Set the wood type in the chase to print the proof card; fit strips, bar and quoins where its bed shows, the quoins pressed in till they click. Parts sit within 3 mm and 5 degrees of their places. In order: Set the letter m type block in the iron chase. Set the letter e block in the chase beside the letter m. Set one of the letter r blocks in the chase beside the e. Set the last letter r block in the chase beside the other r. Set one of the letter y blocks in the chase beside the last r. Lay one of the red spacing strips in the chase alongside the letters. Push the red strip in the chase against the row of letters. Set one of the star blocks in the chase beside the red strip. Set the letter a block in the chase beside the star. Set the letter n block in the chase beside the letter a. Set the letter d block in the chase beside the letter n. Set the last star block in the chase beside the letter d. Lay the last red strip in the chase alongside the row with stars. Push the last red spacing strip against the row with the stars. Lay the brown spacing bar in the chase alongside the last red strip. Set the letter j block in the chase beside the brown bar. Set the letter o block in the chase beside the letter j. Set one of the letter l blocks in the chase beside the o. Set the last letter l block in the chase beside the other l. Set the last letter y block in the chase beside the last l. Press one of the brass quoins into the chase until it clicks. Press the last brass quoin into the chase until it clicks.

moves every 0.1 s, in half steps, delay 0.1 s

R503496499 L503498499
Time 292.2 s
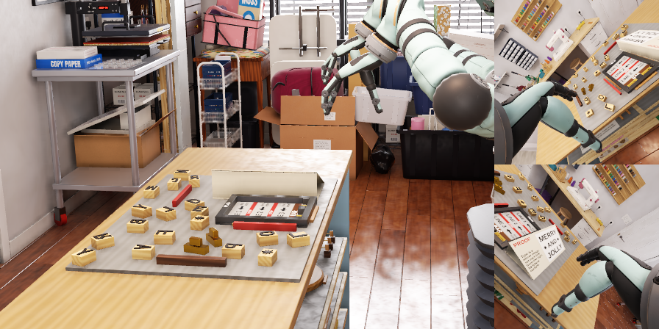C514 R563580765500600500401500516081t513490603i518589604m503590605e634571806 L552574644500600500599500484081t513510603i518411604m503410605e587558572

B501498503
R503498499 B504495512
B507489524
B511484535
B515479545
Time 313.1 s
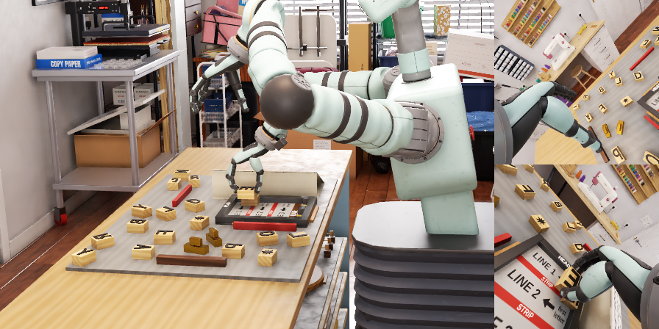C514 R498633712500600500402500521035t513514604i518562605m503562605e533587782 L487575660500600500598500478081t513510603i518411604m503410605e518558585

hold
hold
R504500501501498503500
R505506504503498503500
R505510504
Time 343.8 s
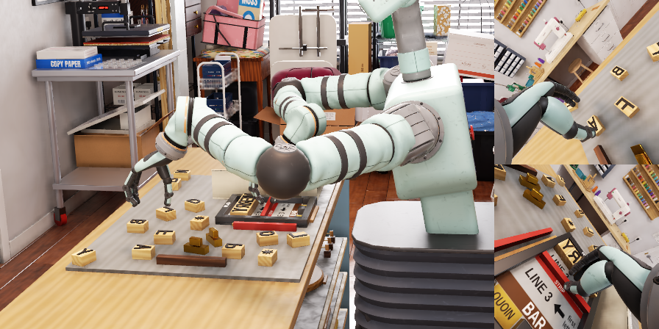C514 R510636704501600501400501492019t513522605i518553606m503554606e533593782 L451619648500600500597500477053t513494605i518428606m504428606e516587582

R514490501498394499500t500493499m501509499
R514498503498386499500
R513502501497386501500
R511516498497392501500e521532512
R511530498498402499500e507538492
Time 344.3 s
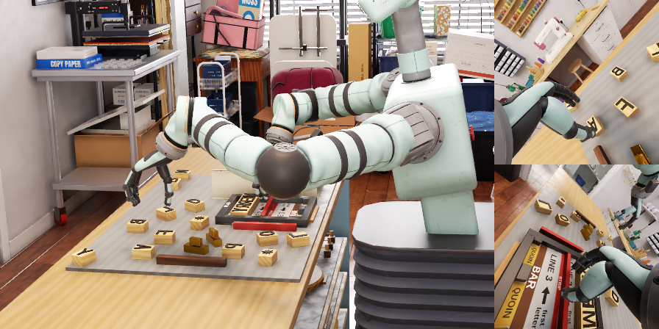C514 R513635704499600501454501411039t513513604i518565606m504565605e544603794 L451618648500600500597500477053t513494605i518428606m504428606e515587582

R510534497498430499500
R504528500498460499500
R501516503
R496504505500496500500
R485498505
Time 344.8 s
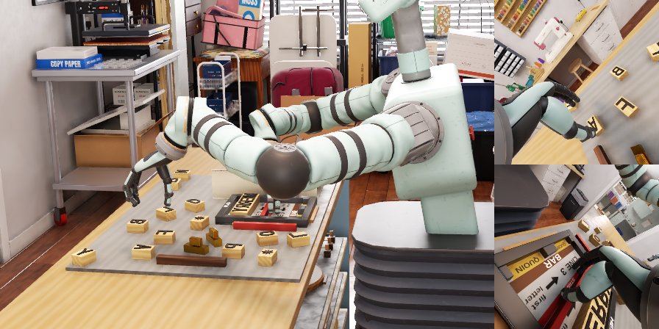C514 R514642704500600500497500400039t513513604i518565606m504565605e544609792 L451619648500600500597500477053t513494605i518428606m504428606e516587582

R476498506
R474498507
R474496507
R474496507
R476498508
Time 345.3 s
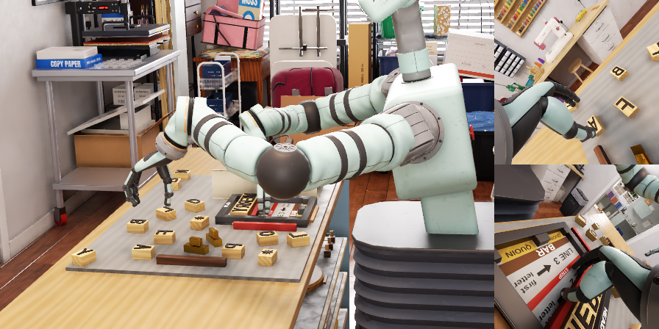C514 R507642705500600500498500400039t513513604i518565606m504565605e543608790 L451619648500600500597500477053t513494605i518428606m504428606e516587582

R483498506
R490498505
hold
hold
R506496500t498499501
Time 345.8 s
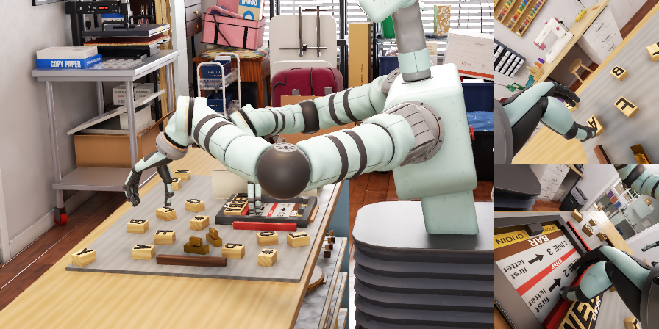C514 R503642706500600500497500400039t514514604i518565606m504565605e542608789 L451618648500600500597500477053t513494605i518428606m504428606e516587582

R509496499t497499501
R509498499
Rt499500500
Rt501500500
hold
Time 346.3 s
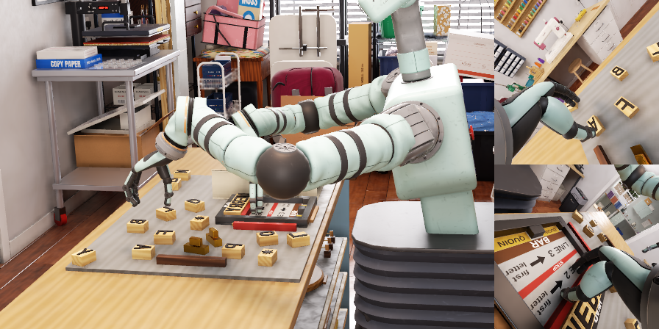C514 R505642706500600500497500400040t512513605i518565606m504565605e542608790 L451619648500600500597500477053t513494605i518428606m504428606e516587582

R502494501t501498500i500502500m500503501
R502482501t500494500i500507500m500507501
R499468497500502500500m500506500
R480458486500508500500
R454458469500514500500
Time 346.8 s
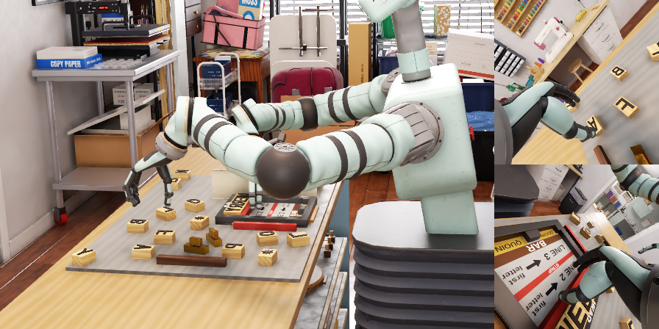C514 R502637705500600500495500400051t512508605i518572606m504572605e540604788 L451618648500600500597500477053t513494605i518428606m504428606e516587582

R427472450500522500500
R408488438500530500500
R401500434499534502500
R405506435501532503500
R429510451501524503500
